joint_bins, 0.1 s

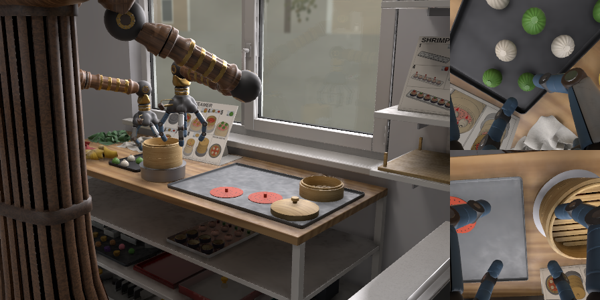R joints 46 61 -98 119 61 -96 41, 540 -108 194, 1 0 -100, 85 53 1, 138, tips 0 -83 179, 74 0 179, 0 74 179, -73 0 178. L joints 42 61 -93 71 65 -77 14, 756 278 61, -1 -5 -100, -95 30 0, 43, tips 0 31 179, 146 0 158, 0 -32 179, -146 0 157. Torso joints 491. Base. Camera -1127 -1369 670, 82 52 -25, 53 -85 0

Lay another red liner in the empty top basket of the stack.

139 128 121 129 125 133 121 155 128 130 128 125 128 128 128 125 128 130 128 128 128 128 128 128 128 128 128 57 128 128 128 128 128 128 128 128 128 128 128 128 128 128 128 128
